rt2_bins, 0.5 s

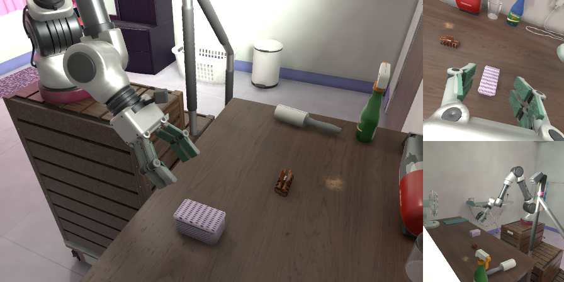R 509 449 168, 2 67 -74, 100 -3 0, 78. Camera 928 717 583, -74 -34 -59, -41 91 -1

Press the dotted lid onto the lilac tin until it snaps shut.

1 128 128 128 128 128 128 77
